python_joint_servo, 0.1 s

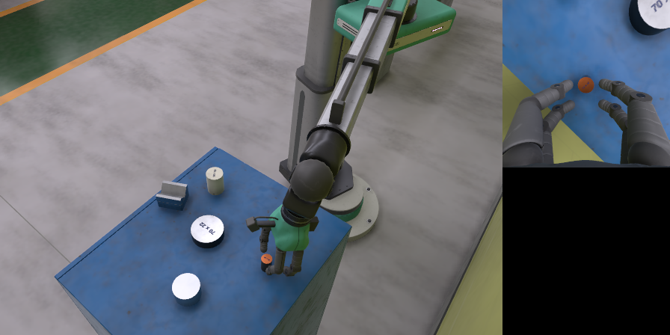R joints 55 214 218 -10 -83 146, 561 -793 36, -7 -20 -98, -94 33 0, 38, tips 18 -27 147, 18 27 147, -18 27 147, -18 -27 147. Torso joints 891. Camera 908 -1061 790, -58 35 -73, 51 86 0
arm.servo_j([0.952, 0.214, 0.218, -0.178, -1.446, 2.542])
arm.gripper.move(0.038)
arm.move_thumb(0.018, -0.027, 0.147)
arm.move_index(0.018, 0.027, 0.147)
arm.move_middle(-0.018, 0.027, 0.147)
arm.move_ring(-0.018, -0.027, 0.147)
torso.move(0.891)

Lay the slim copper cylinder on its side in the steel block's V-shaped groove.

arm.servo_j([0.957, 0.216, 0.219, -0.159, -1.457, 2.536])
arm.move_middle(-0.018, 0.027, 0.146)
arm.move_ring(-0.018, -0.027, 0.146)
